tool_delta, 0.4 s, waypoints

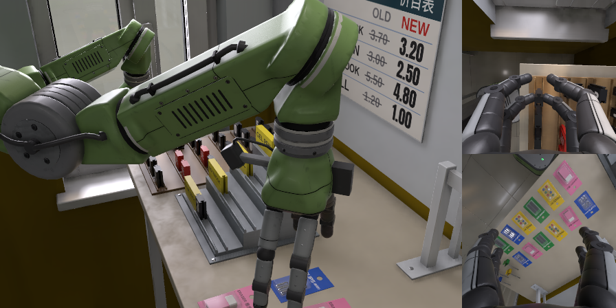R 68 378 455, 0 100 0, 39 0 92, 126, tips 18 -74 147, 18 74 147, -18 74 147, -18 -74 147. L -241 519 1144, -9 96 27, 94 -1 35, 22, tips 19 19 146, 18 -19 147, -18 -12 145, -18 13 145. Base. Camera 1429, -1 46 89, 100 2 0

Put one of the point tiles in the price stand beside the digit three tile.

R500500500m500500500 L468508425500500500501t500500500i500500500m500516493r500484493 B500500500
